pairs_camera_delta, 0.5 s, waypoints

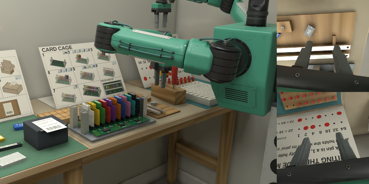R 123 -368 1919, -3 96 29, -74 18 -65, 50. L 99 -37 1600, -3 96 29, 50 27 -82, 41. Base. Camera 549, 3 -96 -29

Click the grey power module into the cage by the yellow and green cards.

L: position x=-18 y=+24 z=+31 rotation rx=+1.9 ry=-48.3 rz=-15.0 | base forward=+0 left=+0 turn_left=+0.0
